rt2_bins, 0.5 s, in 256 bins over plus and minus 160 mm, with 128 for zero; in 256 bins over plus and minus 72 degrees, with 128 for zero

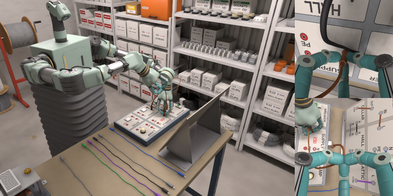R 600 82 306, 38 52 -77, 81 -59 0, 0, tips 0 -9 134, 6 4 134, -6 4 134. L 554 224 63, 5 -22 -97, -35 91 -23, 11, tips 0 14 143, 11 -7 143, -12 -7 144. Base. Camera 1012 -832 841, -41 76 -50, 88 47 -1

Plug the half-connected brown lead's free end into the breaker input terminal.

0 128 128 128 128 128 128 255 128 128 128 128 128 128 128 128 128 131 144 174 128 128 128 181 128 133 129 134 125 129 122 125 129 128 128 128
